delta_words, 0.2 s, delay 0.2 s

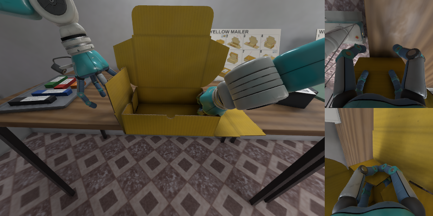R 147 218 333, -1 68 74, -69 52 -49, 1, tips 0 -6 122, 6 0 123, 0 9 122, -8 0 122. L -168 165 306, 22 97 0, -69 16 71, 82, tips 0 48 124, 45 0 124, 0 -48 124, -45 0 123. Base. Head 2 34. Camera 1029, 0 56 83, 100 0 0

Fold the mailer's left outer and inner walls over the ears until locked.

R right 1 down 4 away 1 tipaway 0 close 1t503524481i461499452m505465464r529498478 L right 18 up 15 away 11 cw 2 tipright 1 open 22t500502500i506500500m500482496r494500500 B500500500
